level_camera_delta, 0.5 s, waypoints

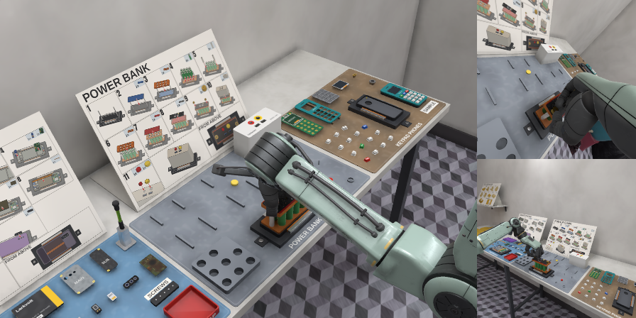R 55 756 763, 0 100 0, 30 0 96, 0, tips 20 42 128, 24 70 130, 8 52 85, -13 49 76. Base. Camera 1665, -2 64 77, 100 3 0

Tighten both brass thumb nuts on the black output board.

R499502503499431500502t500499500i500500499m500500500r500500500
